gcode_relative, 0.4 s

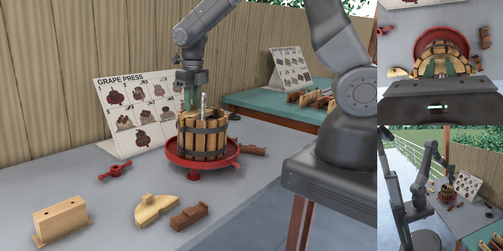R 508 113 193, 0 0 -100, 0 -100 0, 24. Base. Camera -105 741 440, 67 -67 -34, -70 -71 2

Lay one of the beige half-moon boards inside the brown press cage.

G91 G1 X-0.6 Y0.3 Z-10.0 A0.0 B0.0 C0.0 S0.0
